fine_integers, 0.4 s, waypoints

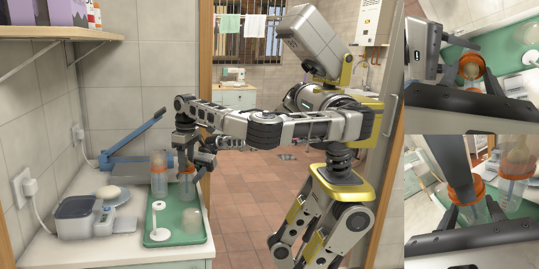R 538 118 84, 47 82 -33, 86 -50 0, 57. L 540 122 138, 0 0 -100, 41 91 0, 51. Camera 484 999 529, 0 -95 -31, -100 -1 1
53789,11793,8415,-18851,-10840,-13397,5683,54036,12151,13830,-6590,-30689,-1,5071

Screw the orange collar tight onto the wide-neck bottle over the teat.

53802,11745,8417,-18838,-10827,-13391,5127,54041,12146,13830,-6655,-30675,1,6171
